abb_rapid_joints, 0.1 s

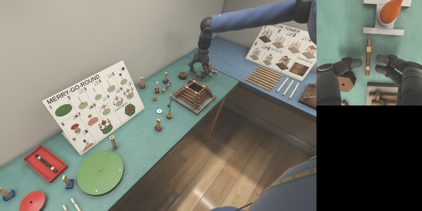R joints 107 34 -126 78 -66 19 -59, 909 -340 23, 0 0 -100, -97 -23 0, 31, tips 0 -28 159, 15 26 161, -15 26 161. Torso joints 569. Base. Camera 206 468 783, 57 -39 -72, -55 -84 1
MoveAbsJ [106.6,33.6,-126.3,78.1,-66.4,18.6,-59.0], vmax, fine, tool0;
g_MoveTo 31.0;
Set_thumb [0.0,-27.7,158.9];
Set_index [15.2,25.8,160.5];
Set_middle [-15.2,25.8,160.6];
Set_torso [568.6];
Set_base [0.0,0.0,0.0];

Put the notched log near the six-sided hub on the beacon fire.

MoveAbsJ [106.3,33.6,-126.2,78.1,-66.1,18.4,-59.0], vmax, fine, tool0;
g_MoveTo 29.0;
Set_thumb [0.0,-24.7,158.9];
Set_index [15.2,23.9,160.5];
Set_middle [-15.2,23.9,160.6];
